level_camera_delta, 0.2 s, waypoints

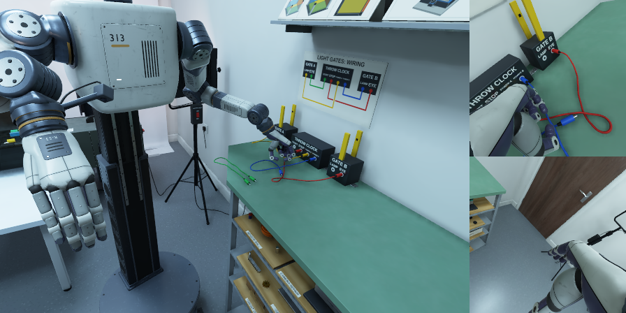R -228 284 338, 0 100 0, 67 0 -75, 96, tips 15 -12 123, 21 106 124, 4 106 125, -13 107 122, -28 104 102. L 217 506 982, 1 97 -26, -100 0 -3, 11, tips 17 -29 106, 17 -65 108, 7 -44 74, -10 -40 66, -22 -39 59. Base. Camera 546, 2 45 90, 100 -5 0

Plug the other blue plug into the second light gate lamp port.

R500500500 L500500500500500500499t500500500i500500499m500500499r500500500l500500500 B500500500
